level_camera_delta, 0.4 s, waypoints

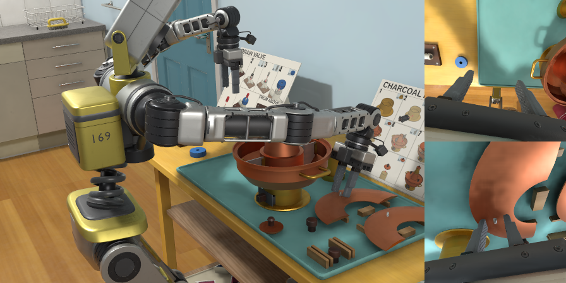R 310 669 1347, -34 91 -22, 53 -1 -85, 32. L 30 443 1651, 0 100 0, 33 0 -94, 79. Base. Camera 712, -2 35 94, 100 6 0

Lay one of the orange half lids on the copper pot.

R500500500500500500468 L500500500 B500500500
